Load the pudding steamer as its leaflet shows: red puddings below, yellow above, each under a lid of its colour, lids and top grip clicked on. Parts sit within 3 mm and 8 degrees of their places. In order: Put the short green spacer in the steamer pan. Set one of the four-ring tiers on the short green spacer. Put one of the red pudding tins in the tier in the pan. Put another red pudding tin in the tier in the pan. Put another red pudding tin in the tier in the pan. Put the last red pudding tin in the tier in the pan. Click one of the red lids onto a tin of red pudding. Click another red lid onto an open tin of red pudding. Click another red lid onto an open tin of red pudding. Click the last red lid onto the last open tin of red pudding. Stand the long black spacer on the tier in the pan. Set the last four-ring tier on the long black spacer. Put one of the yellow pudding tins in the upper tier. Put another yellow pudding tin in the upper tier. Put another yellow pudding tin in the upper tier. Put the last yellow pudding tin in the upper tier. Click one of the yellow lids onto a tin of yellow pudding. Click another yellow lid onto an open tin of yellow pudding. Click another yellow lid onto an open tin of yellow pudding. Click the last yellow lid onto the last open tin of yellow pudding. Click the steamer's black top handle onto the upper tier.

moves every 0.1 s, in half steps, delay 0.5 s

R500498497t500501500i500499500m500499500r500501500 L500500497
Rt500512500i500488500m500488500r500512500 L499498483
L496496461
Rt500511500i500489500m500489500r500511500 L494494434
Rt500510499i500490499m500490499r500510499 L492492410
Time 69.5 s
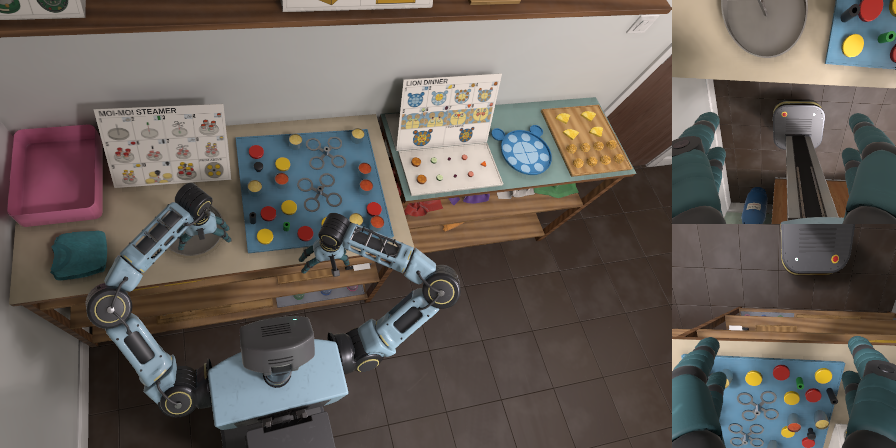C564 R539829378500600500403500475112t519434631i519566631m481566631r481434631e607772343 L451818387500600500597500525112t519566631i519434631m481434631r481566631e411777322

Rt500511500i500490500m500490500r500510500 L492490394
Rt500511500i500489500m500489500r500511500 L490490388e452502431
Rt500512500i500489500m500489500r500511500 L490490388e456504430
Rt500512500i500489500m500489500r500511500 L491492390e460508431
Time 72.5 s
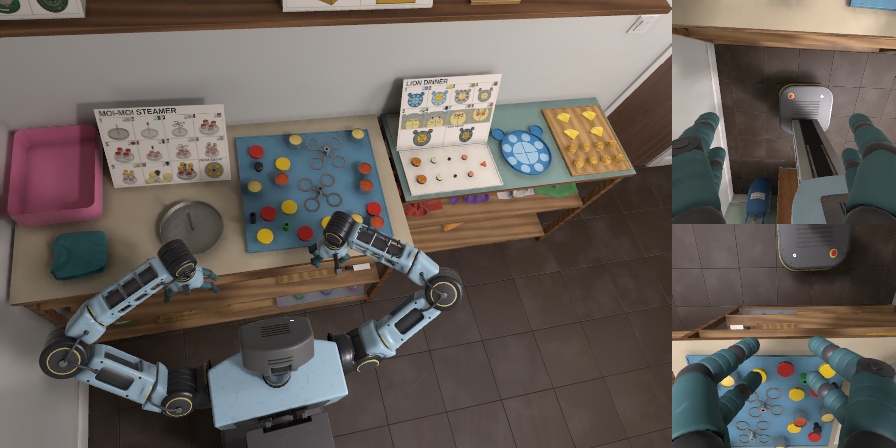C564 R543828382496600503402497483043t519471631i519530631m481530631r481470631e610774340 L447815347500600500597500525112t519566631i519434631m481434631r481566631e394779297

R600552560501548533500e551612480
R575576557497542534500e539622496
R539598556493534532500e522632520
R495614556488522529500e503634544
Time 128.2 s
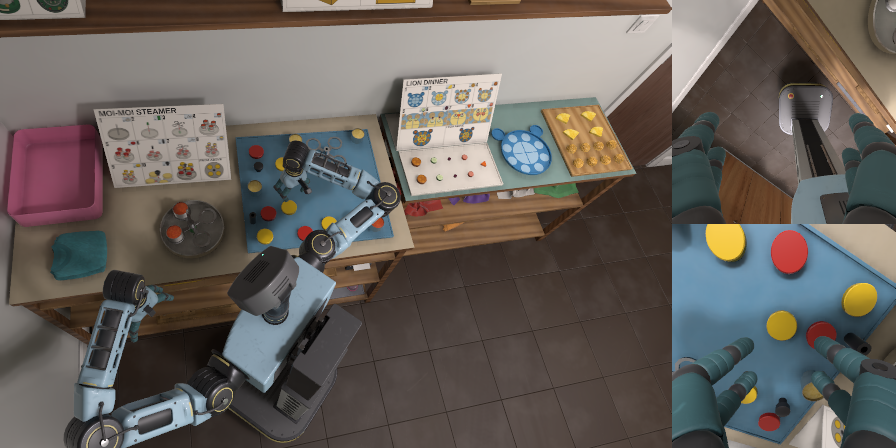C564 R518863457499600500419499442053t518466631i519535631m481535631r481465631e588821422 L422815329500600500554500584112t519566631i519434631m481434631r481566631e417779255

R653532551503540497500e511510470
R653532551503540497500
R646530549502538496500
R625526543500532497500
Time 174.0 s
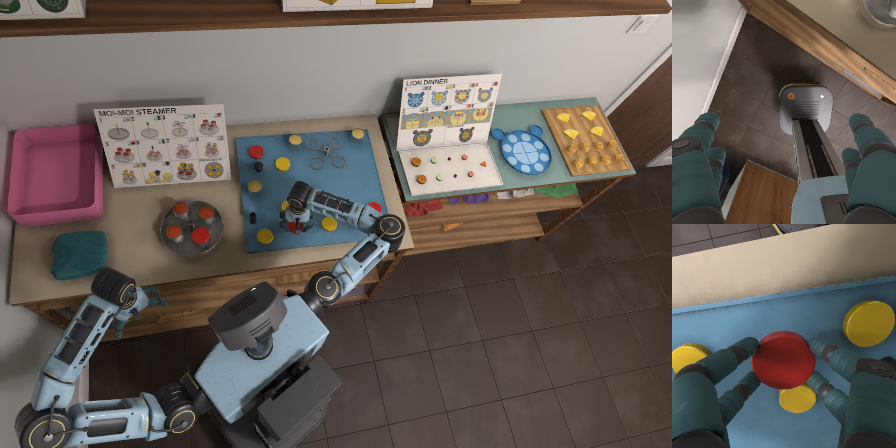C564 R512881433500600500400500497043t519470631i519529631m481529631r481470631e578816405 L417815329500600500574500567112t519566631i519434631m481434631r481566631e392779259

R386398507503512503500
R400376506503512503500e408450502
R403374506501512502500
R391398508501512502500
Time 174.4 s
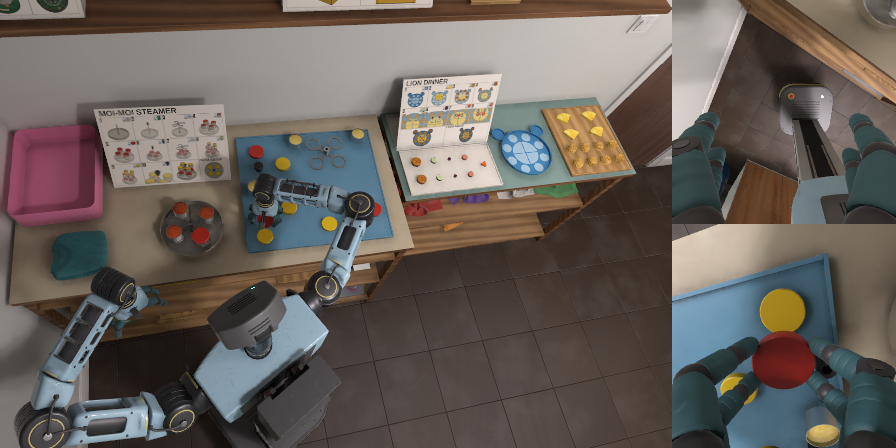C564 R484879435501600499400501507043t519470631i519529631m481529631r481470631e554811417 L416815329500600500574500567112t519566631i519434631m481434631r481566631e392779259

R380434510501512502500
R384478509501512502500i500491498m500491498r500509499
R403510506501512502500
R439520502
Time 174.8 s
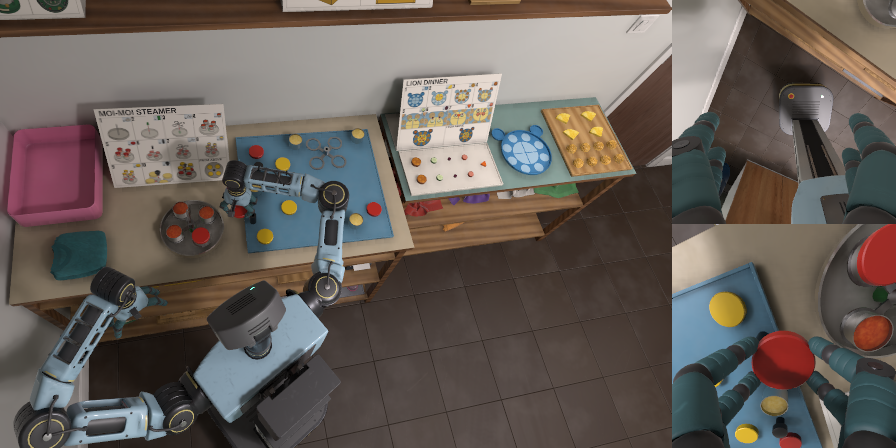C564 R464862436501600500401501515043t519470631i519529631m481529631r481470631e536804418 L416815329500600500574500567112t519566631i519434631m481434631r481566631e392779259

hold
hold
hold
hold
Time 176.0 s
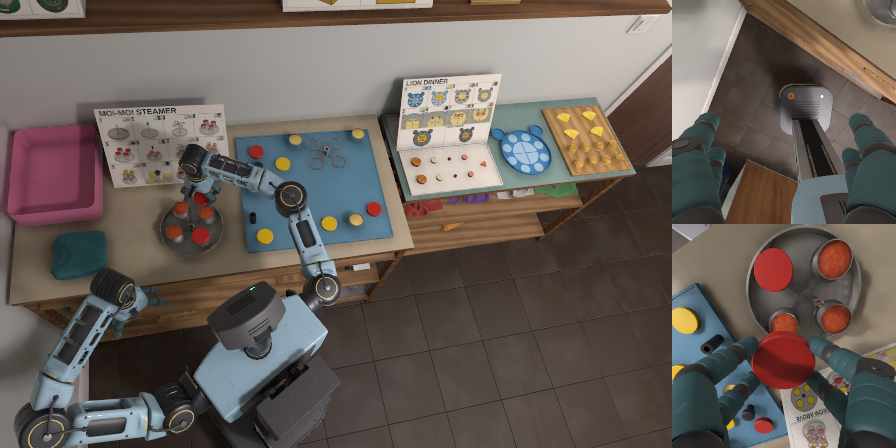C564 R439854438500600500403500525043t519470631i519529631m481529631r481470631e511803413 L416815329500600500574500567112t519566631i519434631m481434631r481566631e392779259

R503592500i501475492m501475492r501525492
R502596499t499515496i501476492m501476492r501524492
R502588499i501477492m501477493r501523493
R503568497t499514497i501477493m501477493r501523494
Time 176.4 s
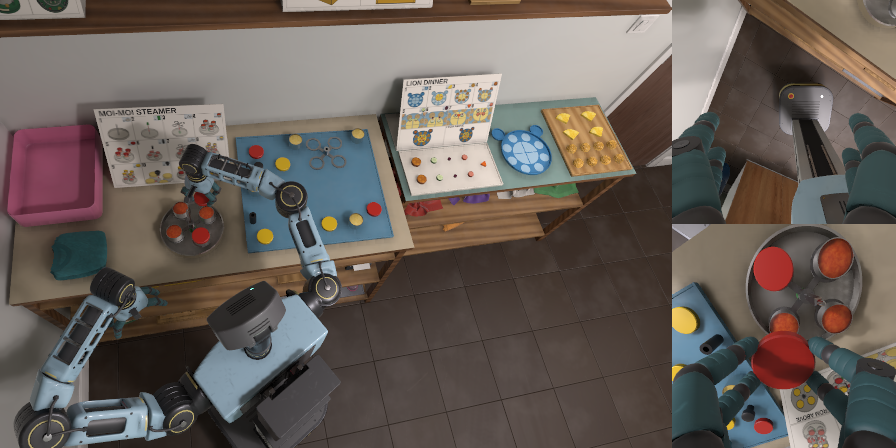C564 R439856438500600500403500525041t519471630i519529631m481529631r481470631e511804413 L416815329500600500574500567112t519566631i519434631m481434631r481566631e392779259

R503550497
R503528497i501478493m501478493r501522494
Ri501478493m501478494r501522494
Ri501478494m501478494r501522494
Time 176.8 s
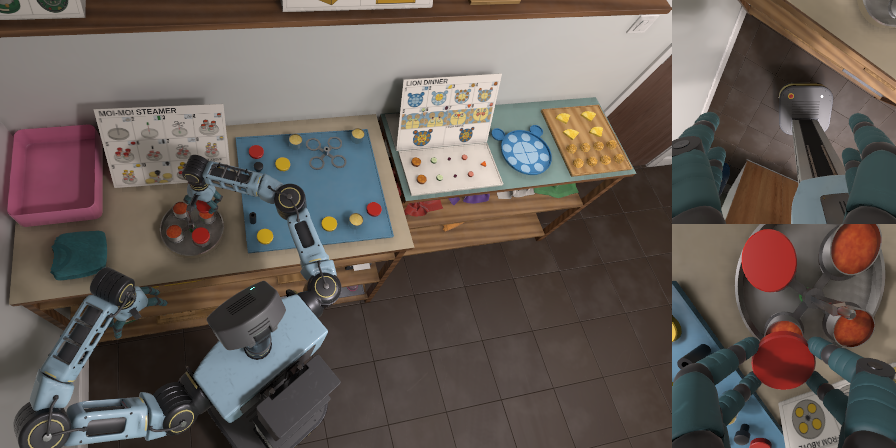C564 R439872439500600499403501525041t519471630i519528631m481528631r481471631e511810414 L416815329500600500574500567112t519566631i519434631m481434631r481566631e392779259

Rt499513497i501478494m501479494r501522494
Ri501479494m501479494r501522494
hold
hold
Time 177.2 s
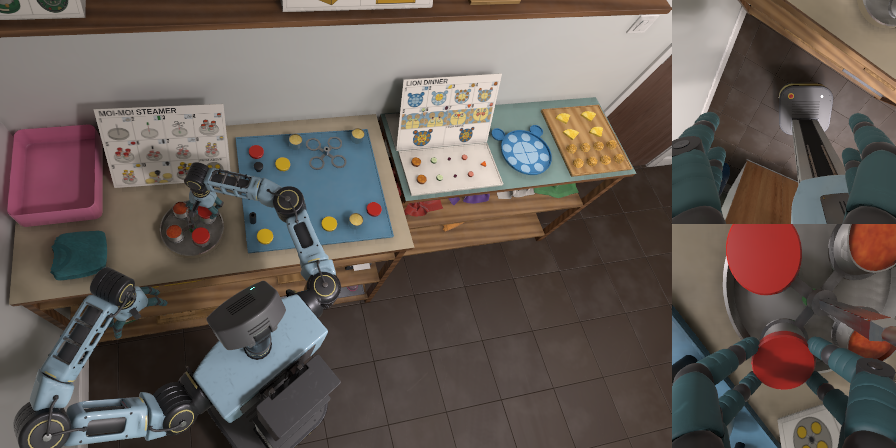C564 R439879439500600500403500525041t519471631i519528631m481528631r481471631e511813414 L416815329500600500574500567112t519566631i519434631m481434631r481566631e392779259

Ri501478493m501478494r501522494
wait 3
R502502499
R502508499
R502512499
R502514499
R503514497
R503516497
R503514497
R502510499
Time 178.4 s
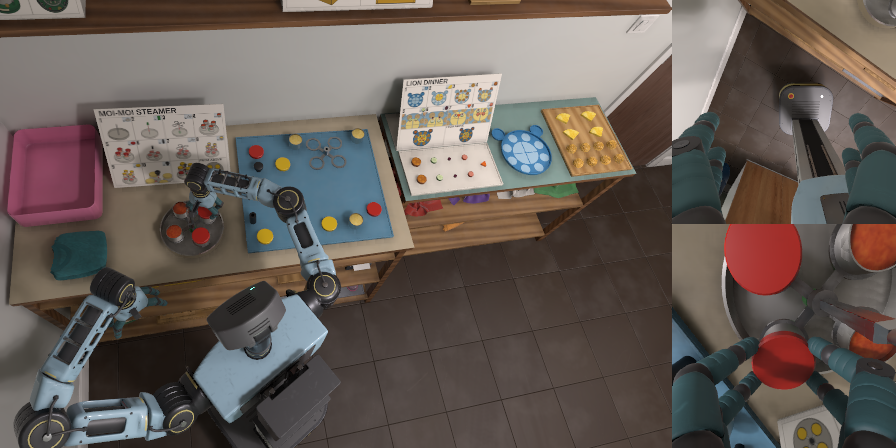C564 R439880439500600500403500525041t519471630i519528631m481528631r481471631e511814414 L416815329500600500574500567112t519566631i519434631m481434631r481566631e392779259

hold
hold
hold
R502512499i501479493m501478493r501523493
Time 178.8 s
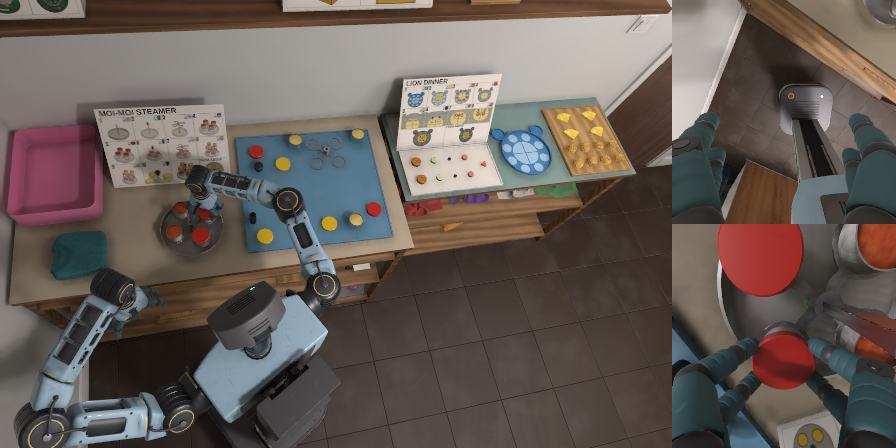C564 R439882439500600500403500525041t519471630i519528631m481528631r481471631e511815414 L416815329500600500574500567112t519566631i519434631m481434631r481566631e392779259

R502518499
R502522499i501479494m501479494r501523494
R502524499t500514497i501478494m501478494r501523493
R502524499t500515496m500477493r500524493
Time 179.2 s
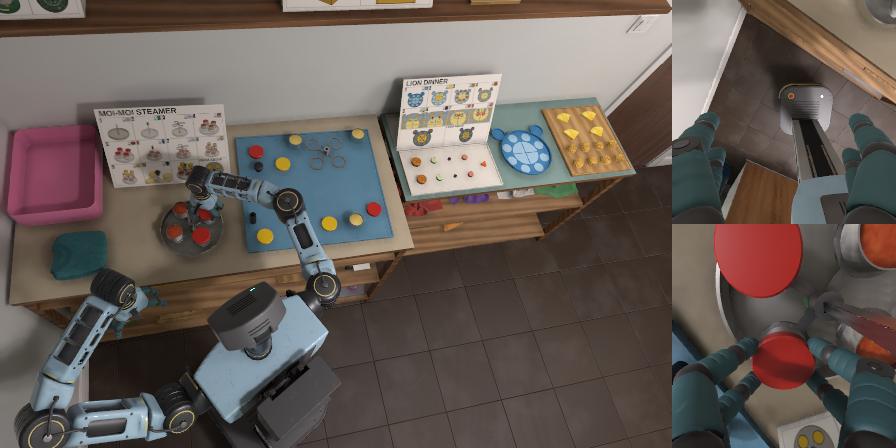C564 R439883439500600500403500525041t519471630i519528630m481528631r481470631e511815414 L416815329500600500574500567112t519566631i519434631m481434631r481566631e392779259

R502520499
R502514499
R502504499
R502500499t499516496i500477493r500525492
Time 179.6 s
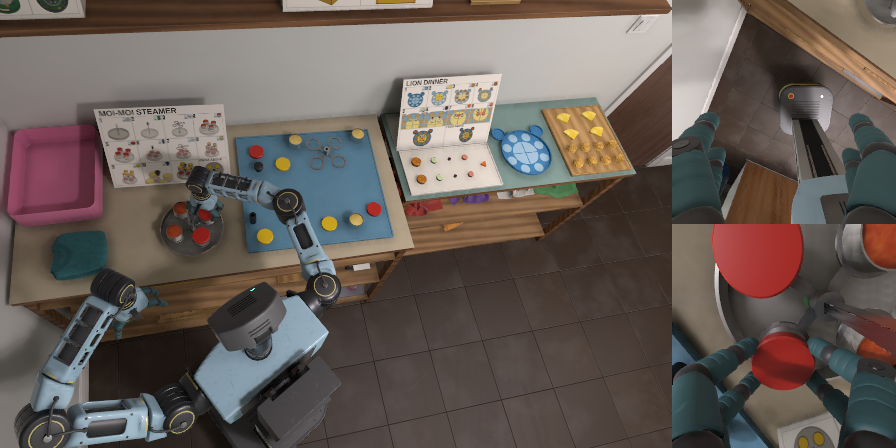C564 R439883438499600500403499525041t519471630i519528630m481528630r481470631e510816414 L417815328500600500574500567112t519566631i519434631m481434631r481566631e392779259

R502496499m500476492
R502494499
R503492497502500499500
hold
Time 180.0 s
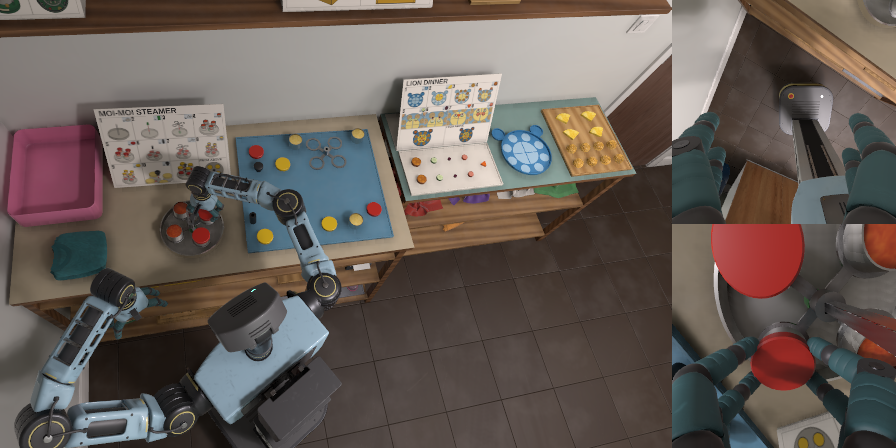C564 R439883438499600500403499525040t519471630i519528630m481528630r481470631e510816414 L416815329500600500574500567112t519566631i519434631m481434631r481566631e392779259

hold
hold
hold
Rt500508498i500488497m500488497r500513497
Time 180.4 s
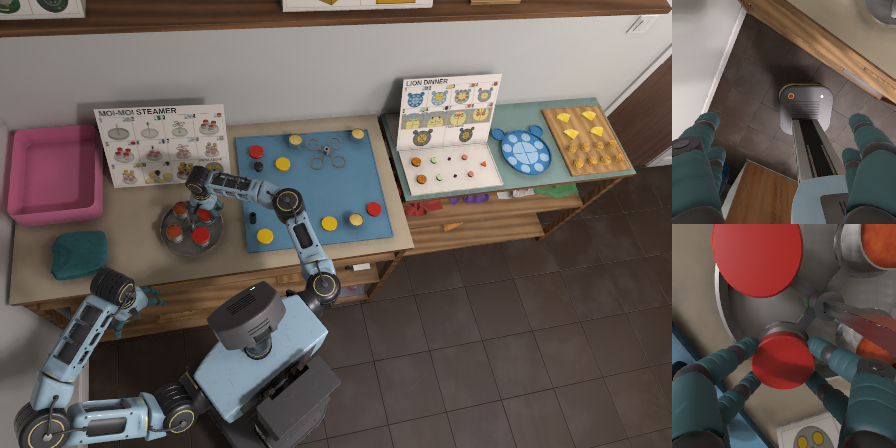C564 R439883439500600500403500525041t519471630i519528630m481528630r481471631e511816414 L416815329500600500574500567112t519566631i519434631m481434631r481566631e392779259

Rt500501500i500501500m500499500r500501500
Rt500498500i500502500m500502500r500498500
Rt500496500i500504500m500504500r500496500
Rt500493500i500506500m500507500r500494500
Rt499492500i500507500m500508500r500493500
Rt499496501i500505501m500505501r500496500
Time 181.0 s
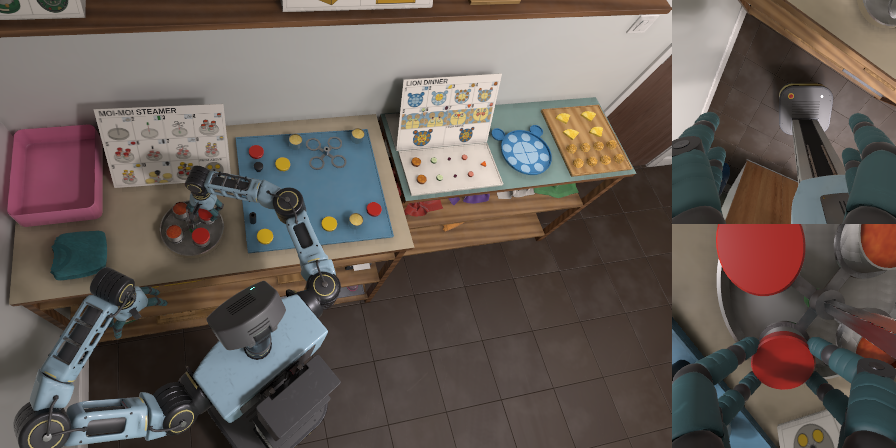C564 R439882438500600500403500525041t519471630i519529630m481528630r481470631e511815414 L416815329500600500574500567112t519566631i519434631m481434631r481566631e392779259

hold
R507484499
R514454501500502500500e515474503
R544440505500508500500e543464514
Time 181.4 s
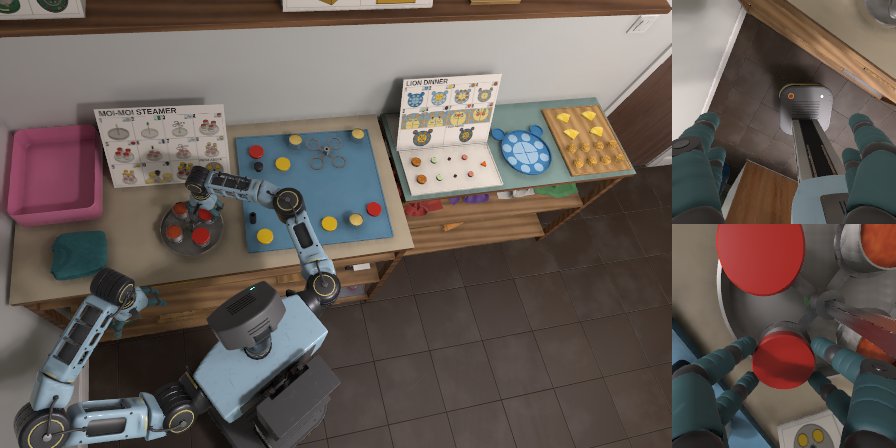C564 R439882438500600500403500525052t520466630i519534630m481534631r481466631e511815414 L416815329500600500574500567112t519566631i519434631m481434631r481566631e392779259

R586446512500518500500e585468523
R625468518500526500500e618478526
R647486520500532500500e639490519
R654498522497532500500e641496506
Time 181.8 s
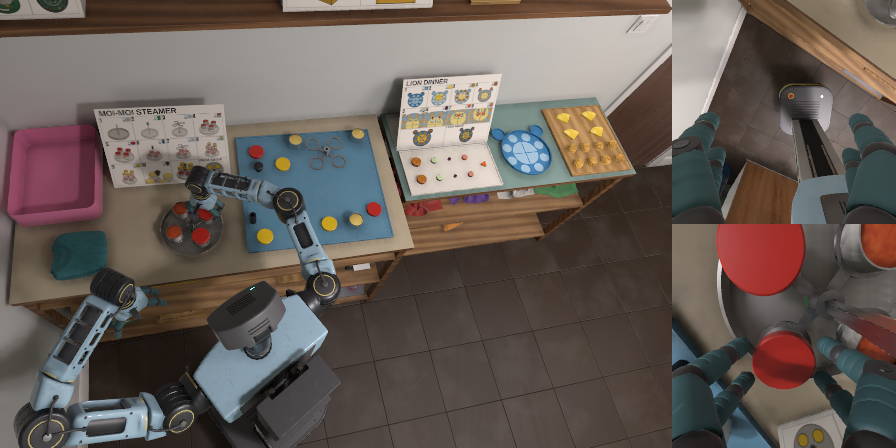C564 R439881438500600500403500525058t519463631i519538631m481537631r481463631e512814414 L416815329500600500574500567112t519566631i519434631m481434631r481566631e392779259

R656504520497532500500
R656506520499532498500
R656506520499534498500
R656506520497534497500
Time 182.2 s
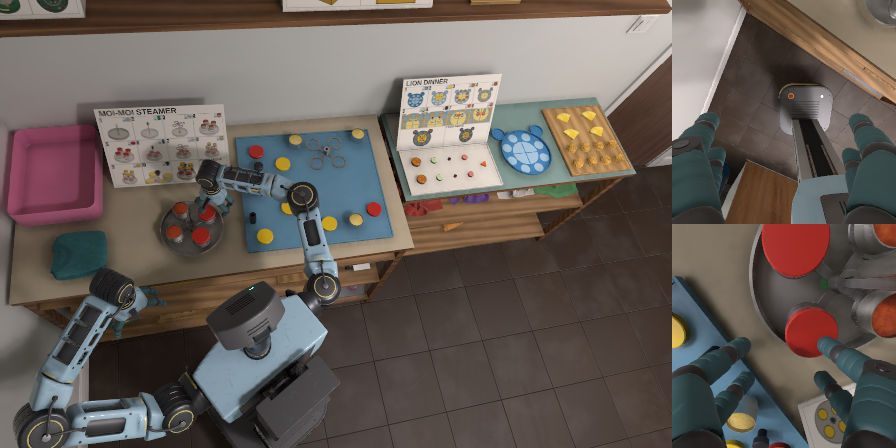C564 R454873441500600501406499535058t519463631i519538631m481537631r481463631e530809418 L416815329500600500574500567112t519566631i519434631m481434631r481566631e392779259

R657506522497534497500
R656506520499532498500
R656506520499532498500
R654506522499532498500
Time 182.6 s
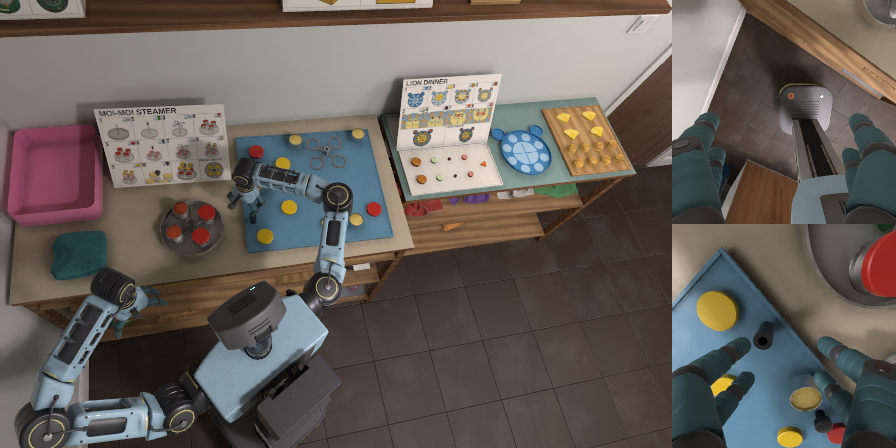C564 R480873445499600501415499552058t519463631i519538631m481537631r481463631e555810416 L416815329500600500574500567112t519566631i519434631m481434631r481566631e392779259

R654506522500534497500
R656506520500534497500
R656506520500532497500
R656504520500532497500e548522442
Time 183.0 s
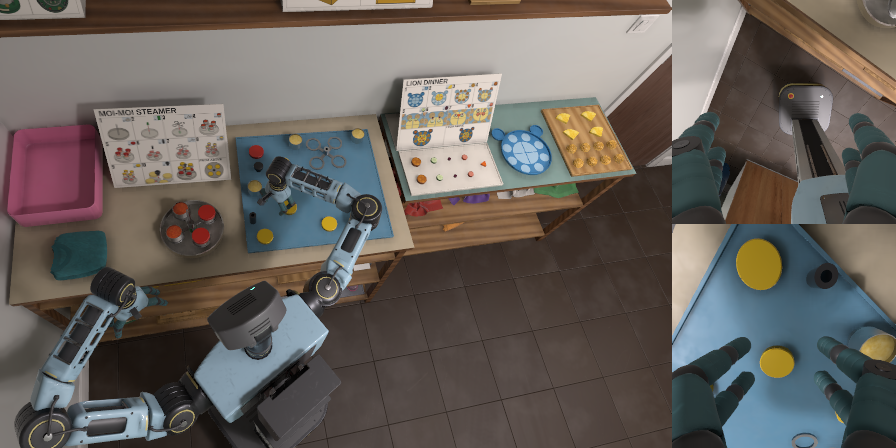C564 R507875449499600500426499568058t519463631i519538631m481537631r481463631e575814408 L416815329500600500574500567112t519566631i519434631m481434631r481566631e392779259

R656504520499532498500
R656506520499534498500
R656506520500534497500
R656506520500532497500
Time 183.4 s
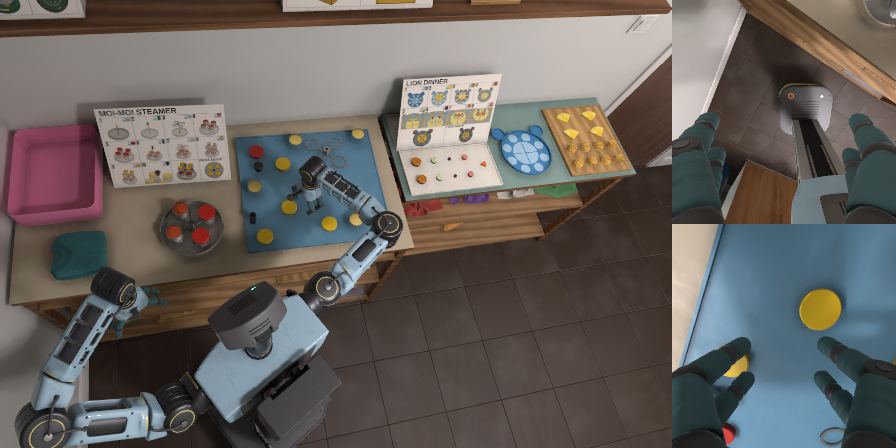C564 R533876453499600500441499581058t519463631i519538631m481537631r481463631e588817396 L417815329500600500574500567112t519566631i519434631m481434631r481566631e392779259

R656504520500532497500e510510481
R645504519500530497500
R625504515500526497500
R589502509502520496500
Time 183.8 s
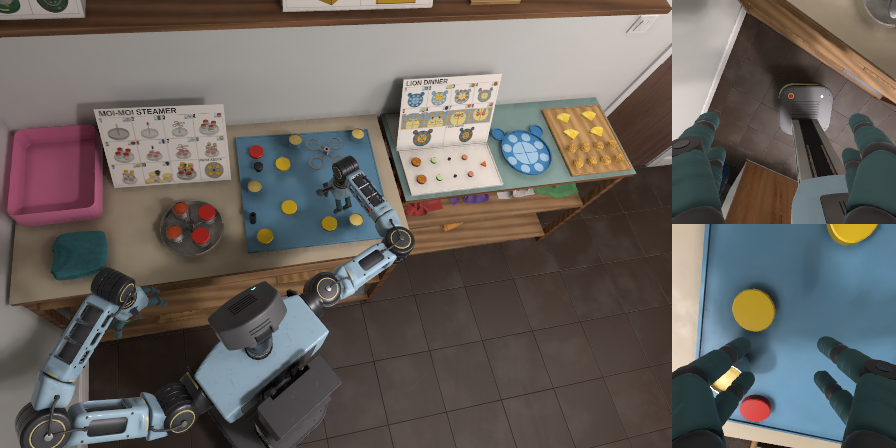C564 R559877457499600500457500591058t519463631i519538631m481537631r481463631e594820388 L417815329500600500574500567112t519566631i519434631m481434631r481566631e392779259

R549500503
R520498499
hold
R502498499
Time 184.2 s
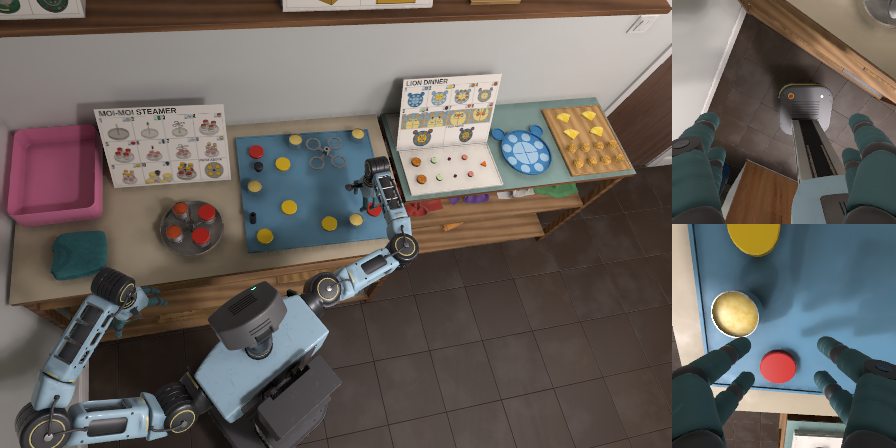C564 R585878461499600499475501597058t519463631i519538631m481537631r481463631e595821386 L417815329500600500574500567112t519566631i519434631m481434631r481566631e392779259

R502498499500500500500
hold
hold
hold
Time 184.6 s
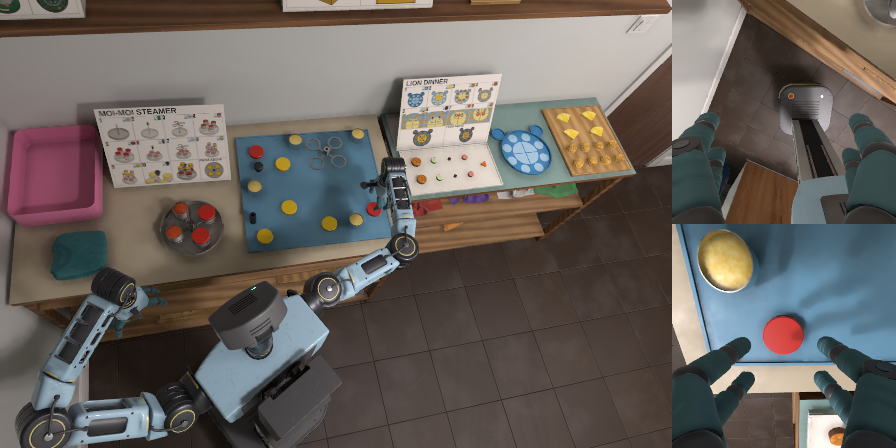C564 R593878462500600500481500598058t519463631i519538631m481537631r481463631e595821386 L417815329500600500574500567112t519566631i519434631m481434631r481566631e392779259

hold
hold
R497498497
hold
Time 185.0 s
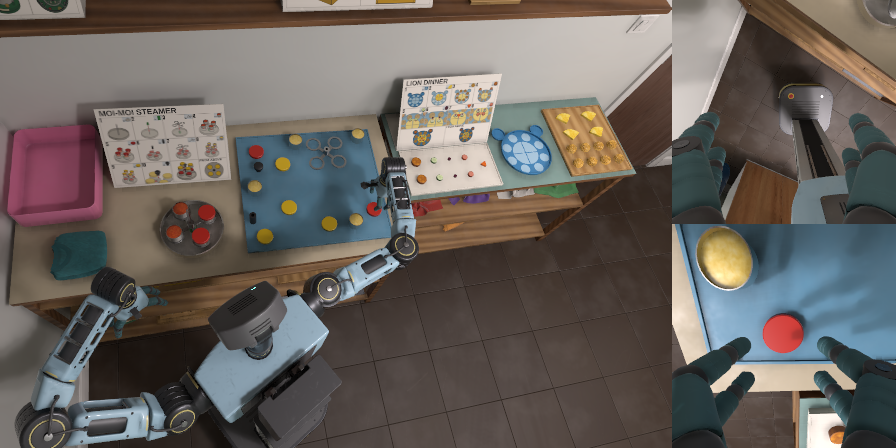C564 R594878462500600500481500598058t519463631i519538631m481537631r481463631e595821386 L417815329500600500574500567112t519566631i519434631m481434631r481566631e392779259

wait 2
R499524496
R500552494
R500570494
R500568497
R500556497
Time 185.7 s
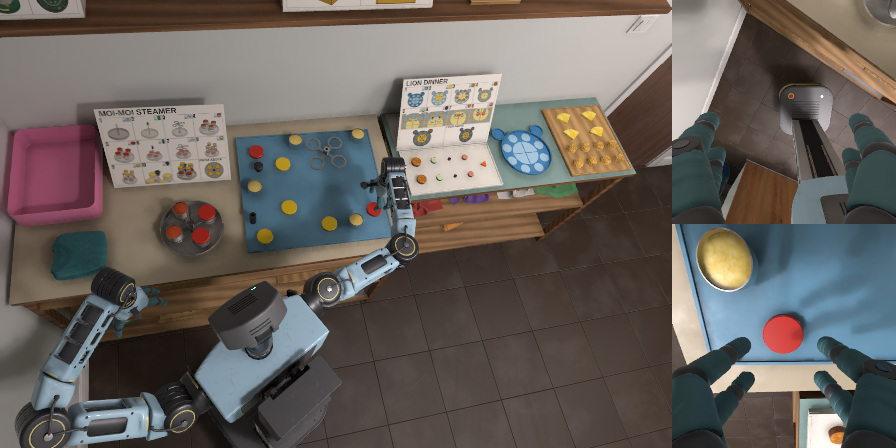C564 R593878462500600500481500598058t519463631i519538631m481537631r481463631e595821386 L417815329500600500574500567112t519566631i519434631m481434631r481566631e392779259

R500544497
R500530497
R500520497
R500510497
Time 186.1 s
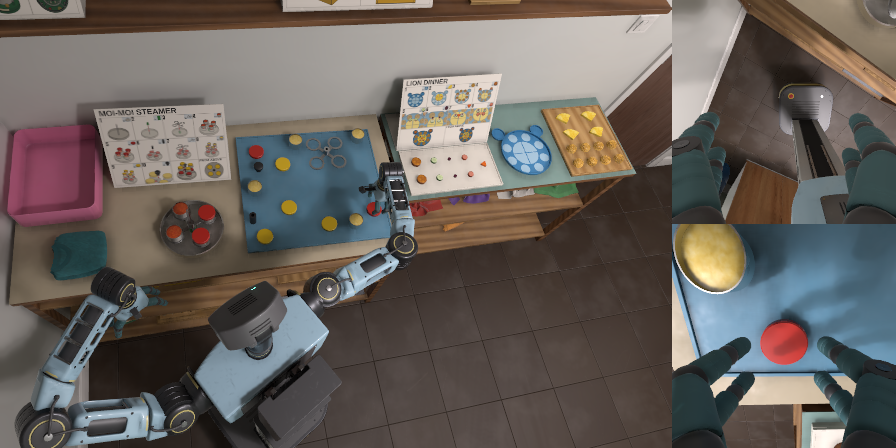C564 R593888462500600499482501598058t519463631i519538631m481537631r481463631e595821387 L417815329500600500574500567112t519566631i519434631m481434631r481566631e392779259

hold
hold
hold
Rt500505500i500495500m500495500r500505500
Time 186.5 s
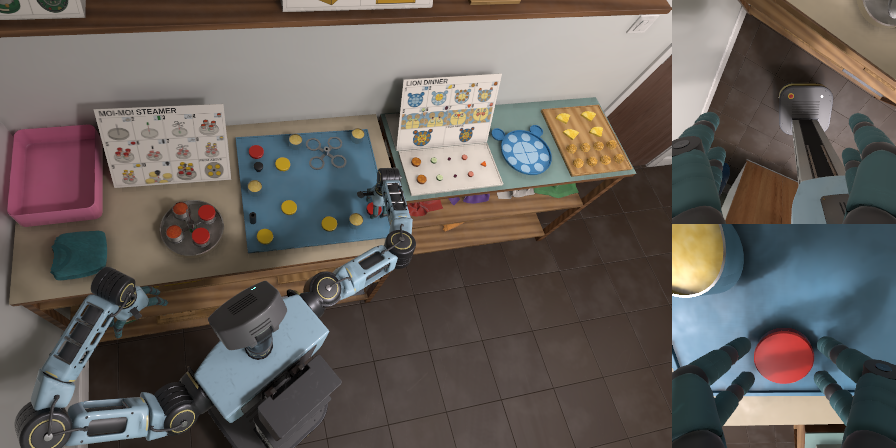C564 R593895462500600499482501598058t519463631i519538631m481537631r481463631e594821388 L417815329500600500574500567112t519566631i519434631m481434631r481566631e392779259

hold
Rt500505500i500495500r500505500
Rt500505500i500495500m500495500r500505500
Ri500495499m500494499r500505499
Rt500512497i500482496m500481495r500518496
R499494498t500519494i500471490m500471490r500528491
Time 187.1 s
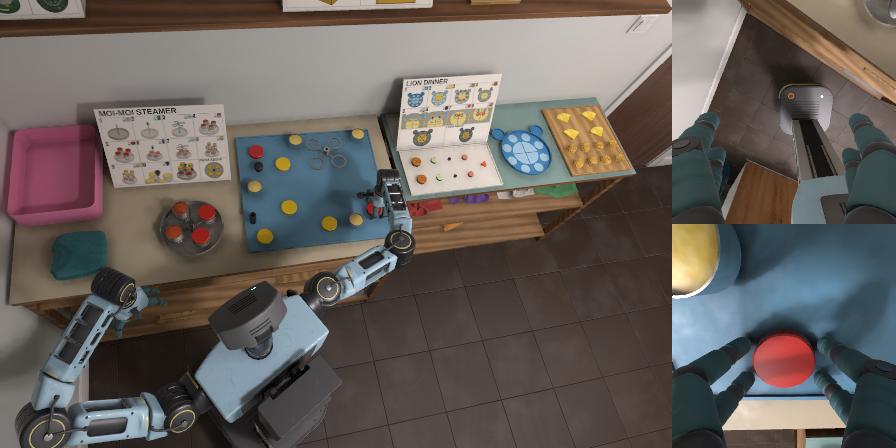C564 R593896462500600500481500598055t519465631i519536631m481536632r481465631e594821388 L417815329500600500574500567112t519566631i519434631m481434631r481566631e392779259

R493470498t500518495i500474492m500474492r500526492
R483442501500498500500t500512497i500480495m500480495r500520495
R461416504500494500500t499509498i500484496m500484496r500515496e504500492
R436408507500492500500t499507499i500488498m500488498r500511498
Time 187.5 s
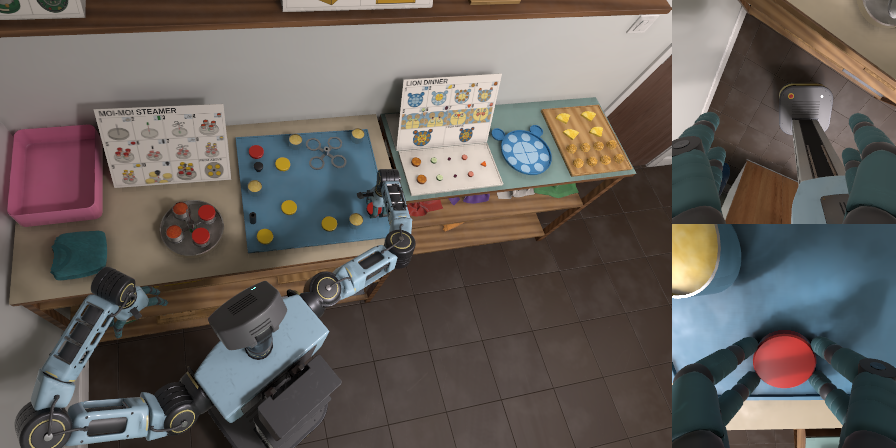C564 R593896462500600500481500598045t519470631i519531631m481531631r481470631e594821388 L417815329500600500574500567112t519566631i519434631m481434631r481566631e392779259

R404424513500488500500t499505499i500490498m500490498r500509498
R381446517500486500500t500505500i500491499m500491499r500508499
R365466520500484500500t500504500i500492499m500492499r500507499
R364472518500484500500
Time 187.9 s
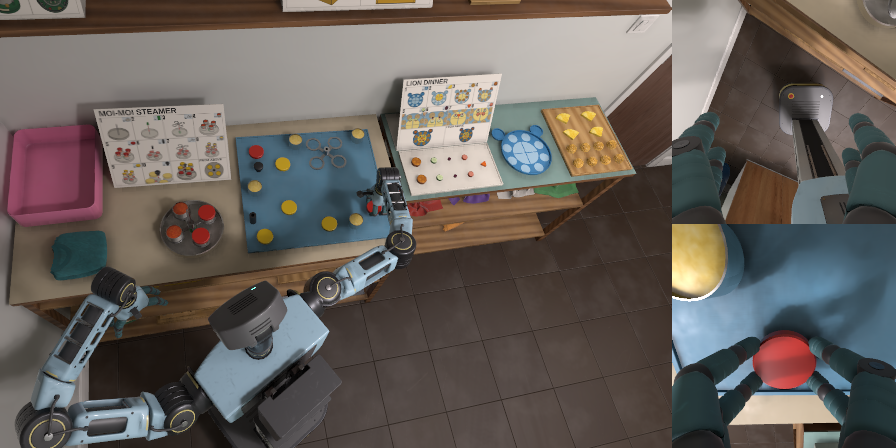C564 R592890462500600500481500598041t519472630i519529631m481529631r481472630e595821387 L417815329500600500574500567112t519566631i519434631m481434631r481566631e392779259

R379476515500484500500
R402480512501488502500i500493499m500493499r500507499
R440488506500492503500t499504499i500494499m500494499r500506499
Rt499503499i500495499m500495499r500505499
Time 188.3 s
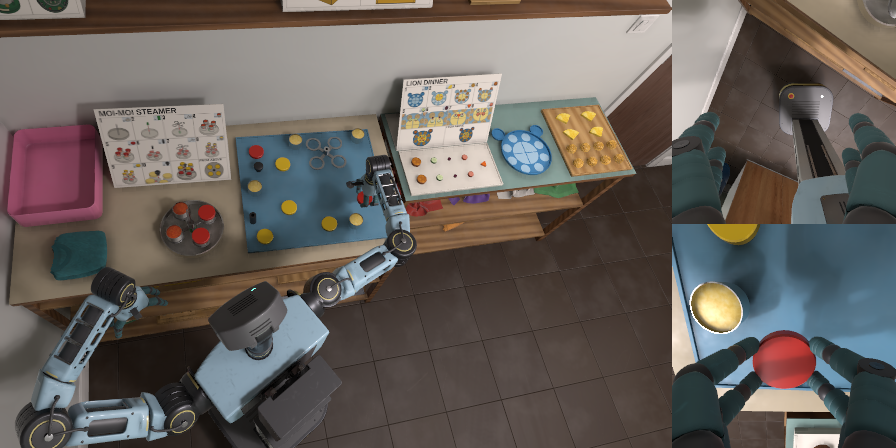C564 R575878465500600500474500597043t519471631i519530631m481530631r481471631e592820391 L417815329500600500574500567112t519566631i519434631m481434631r481566631e392779259

hold
R500498497t500504499m500494499
Rt500506499i500492498m500491498r500508498
Rt500507499i500490498m500490498r500510498
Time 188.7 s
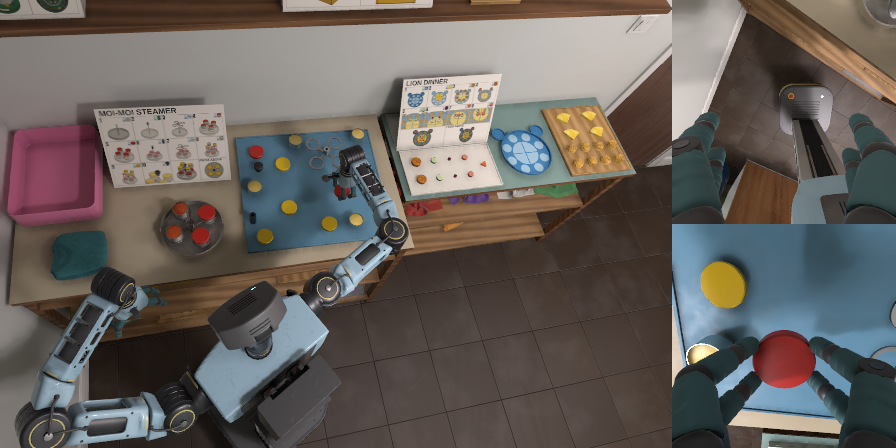C564 R555875468501600500466500594043t519471631i519530631m481530631r481471631e586817398 L416815329500600500574500567112t519566631i519434631m481434631r481566631e392779259

B499498505
B496494513
Rt500505499r500509498 B493490523
B491485532
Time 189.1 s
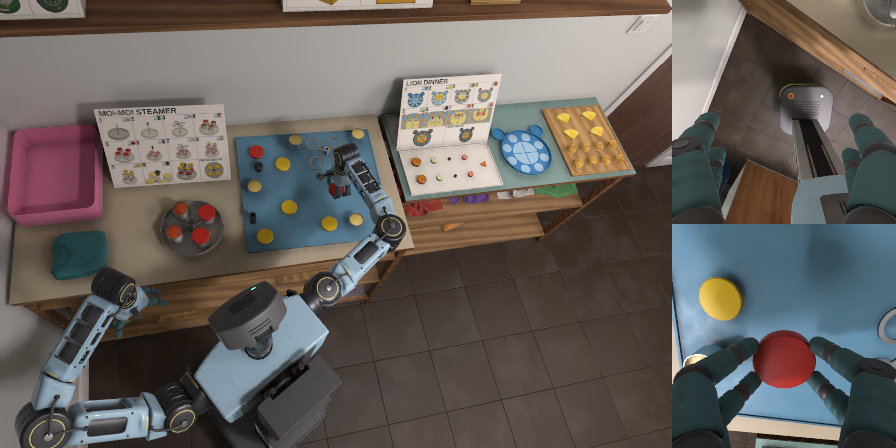C564 R553874468500600500465500594043t519471631i519530631m481530631r481471631e586817398 L417815329500600500574500567112t519566631i519434631m481434631r481566631e392779259

Ri500492498m500492498r500508498 B489481541
B486477550
B484474558
B483471564
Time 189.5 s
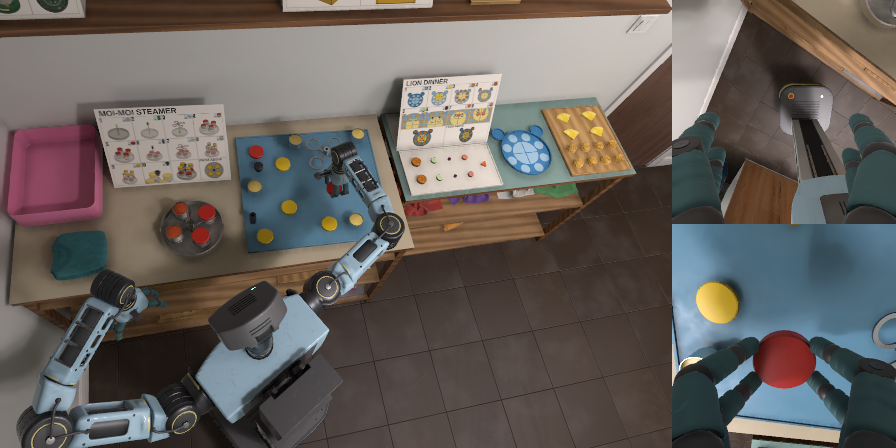C564 R550874470500600500462500592043t519471631i519530631m481530631r481471631e585817401 L418815326500600500572500569112t519566631i519434631m481434631r481566631e396779256

Rt499506499i500490498m500490498r500509498 B482468570
B480465575
B479463580
B479462583
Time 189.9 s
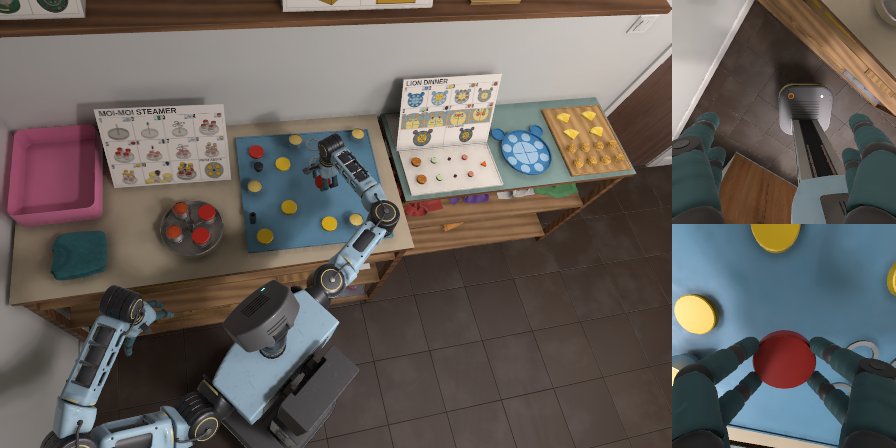C564 R536874477500600500449500586043t519471631i519530630m481530631r481471630e580817414 L425815316500600500562500579112t519566631i519434631m481434631r481566631e413779243

B478461584
B478461584
B478461584
B479462583
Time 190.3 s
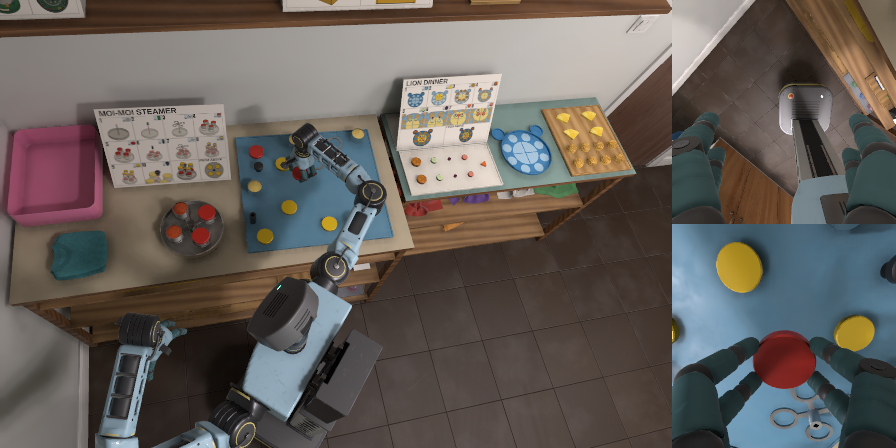C564 R513874484500600500432500573043t519471631i519530630m481530631r481471630e569817432 L439815303500600500543500590112t519566631i519434631m481434631r481566631e443779229

B479463580
B480465576
B481468571
B483470565
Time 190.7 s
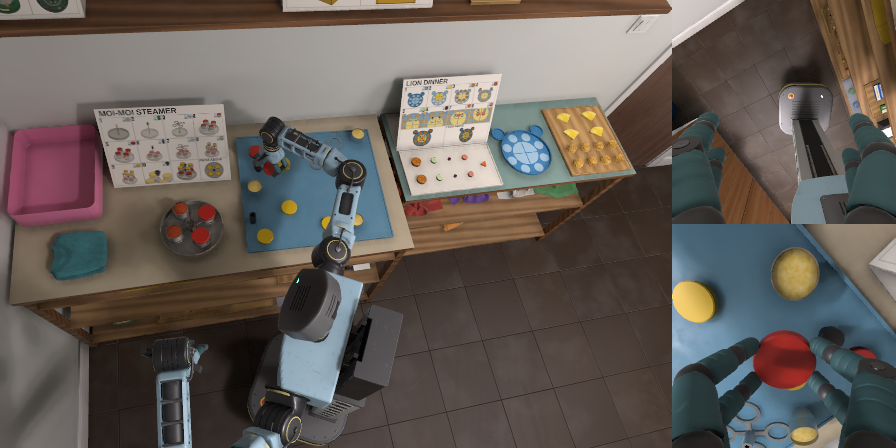C564 R485874485500600500416500555043t518471631i519530630m481530631r481471630e552817448 L458815292500600500520500598112t519566631i519434631m481434631r481566631e479779221

B485473558
B486477551
B488481543
B491485534
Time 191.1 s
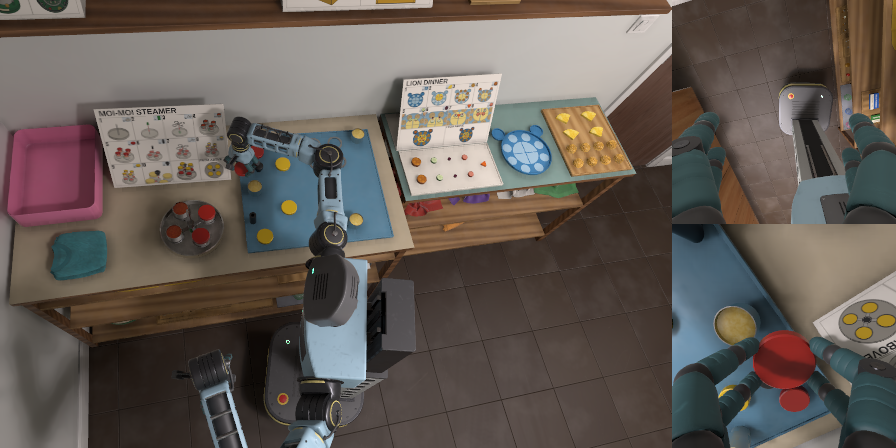C564 R461874481500600500406500535043t518471631i519530630m481530631r481471630e534817459 L477815286500600500498500600112t519566631i519434631m481434631r481566631e514779222

B494489524
B496494514
hold
hold
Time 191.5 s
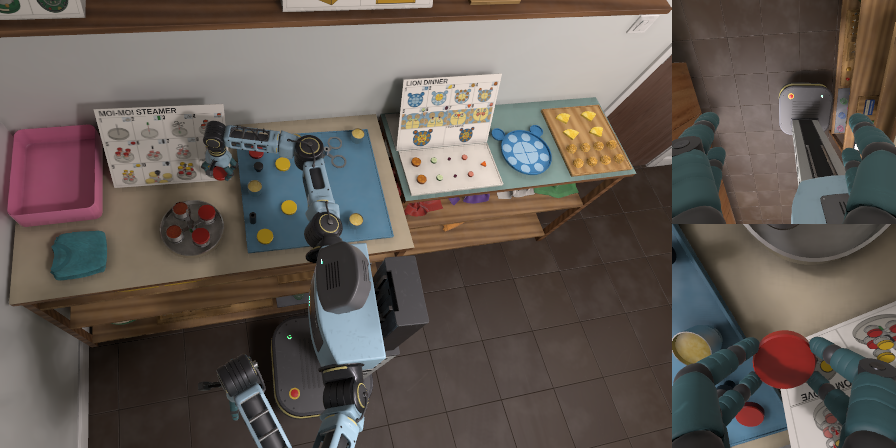C564 R445875474500600500402500520043t518471631i519530630m481530631r481471630e521817465 L490815285500600500483500598112t519566631i519434631m481434631r481566631e536779227

hold
hold
hold
R489468483500498500500
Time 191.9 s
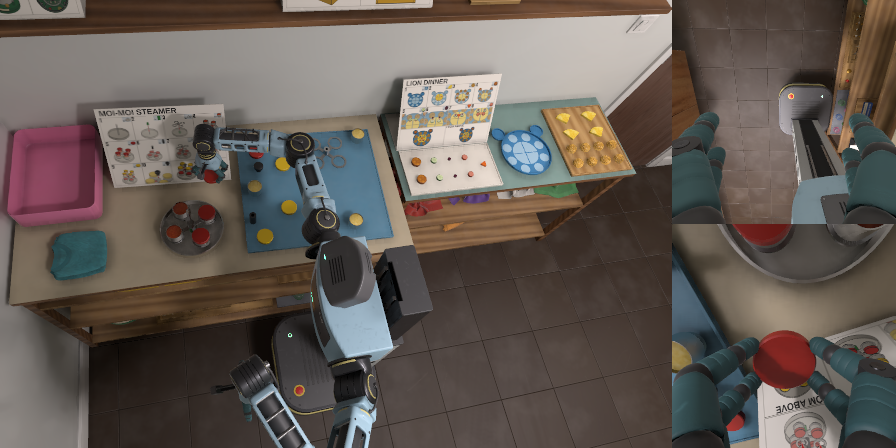C564 R440874472500600500401500515043t518471631i519530630m481530631r481471630e516817466 L494815285500600500478500598112t519566631i519434631m481434631r481566631e543779229

R476434465500494500500
R462404448500492500500
R459396443500492500500
R454394439500490500500
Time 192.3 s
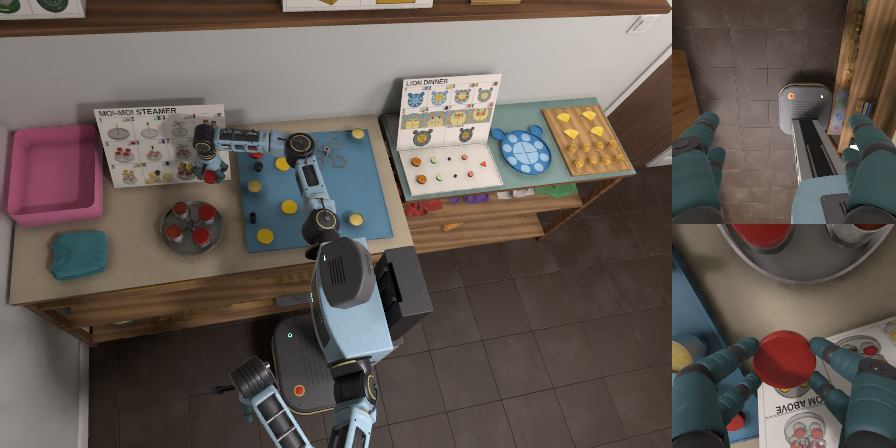C564 R440874472500600500401500515043t518471631i519530630m481530631r481471630e516817466 L494815284500600500478500598112t519566631i519434631m481434631r481566631e543779229

R450402435500490500500
R441440424500488500500
R435484414500488500500
R439518418500488500500
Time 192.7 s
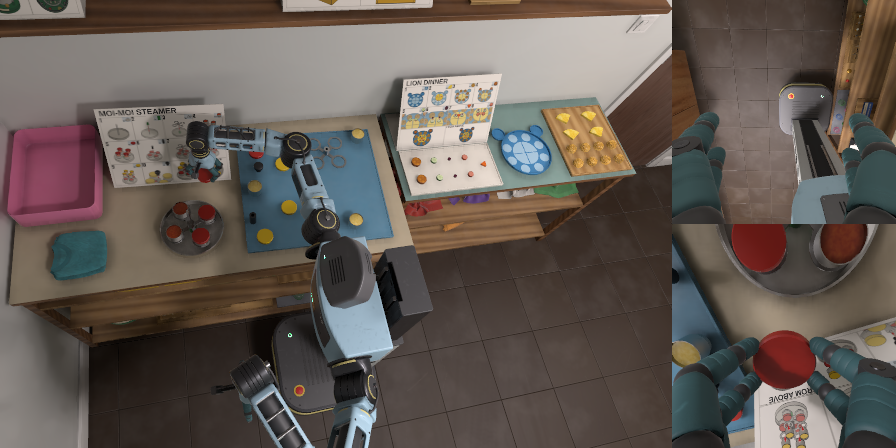C564 R434861465500600500401500511043t518471631i519530630m481530631r481471630e510814464 L494815284500600500478500598112t519566631i519434631m481434631r481566631e543779229

R450526432501490502500
R470520458
Re485490489
hold
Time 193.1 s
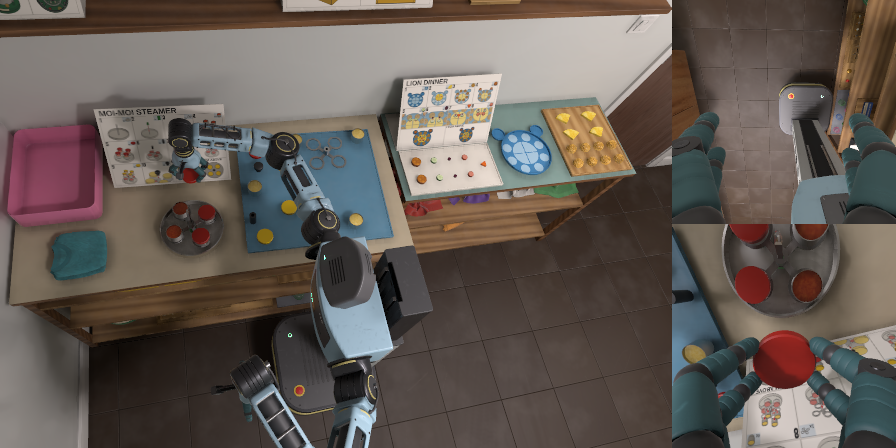C564 R424850452500600499400500505043t518471631i519530630m481530631r481471630e499810458 L494815285500600500478500598112t519566631i519434631m481434631r481566631e543779229

hold
hold
hold
R501512492500498500500t500508499i500487498m500487498r500512498
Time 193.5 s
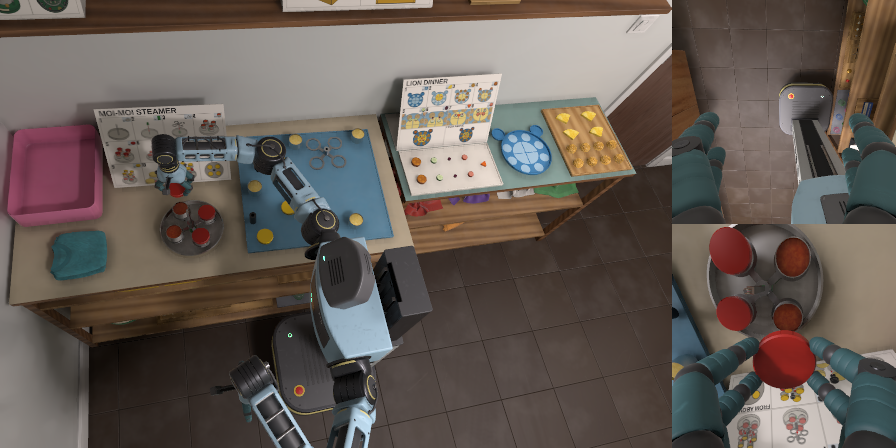C564 R417854443500600500400500500043t518471631i519530630m481530631r481471630e493809454 L494815284500600500478500598112t519566631i519434631m481434631r481566631e543779229

R498524486t500514496i500478494m500478494r500521494
R497528484t500518495i500473492m500473492r500527492
R498528486500498500500t500517495i500474492m500474492r500526492
R499550490t499515496i500475493m500475493r500524493
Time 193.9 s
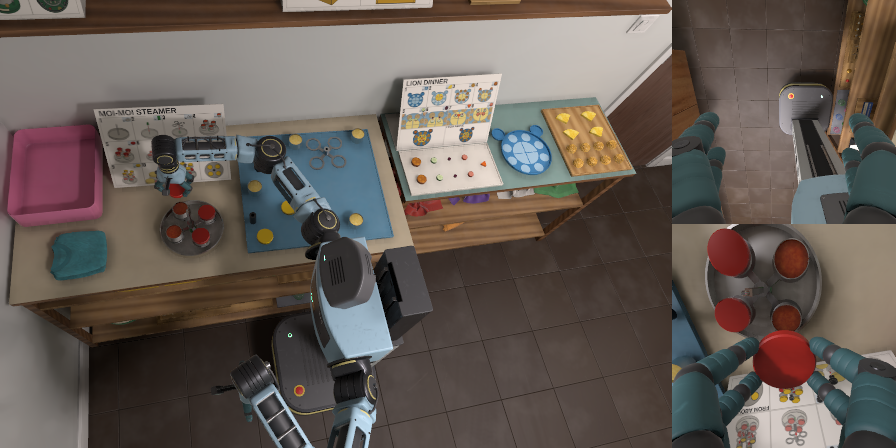C564 R417853444500600500400500500043t518471631i519530630m481530631r481471630e493808454 L494815284500600500478500598112t519566631i519434631m481434631r481566631e543779229

R500578494i500477493m500477493r500522493
R502592499t499514497i500478494m500478494
R503586500t499513497r500521494
R503568500i500479494m500479494r500520494
